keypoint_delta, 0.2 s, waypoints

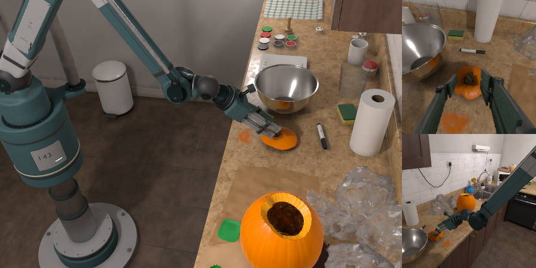R 188 1070 1181, 74 67 7, 10 -1 -100, 66. Camera 1160, -5 68 73, 100 7 0

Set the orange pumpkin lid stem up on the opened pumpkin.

R514513503504500460497501540
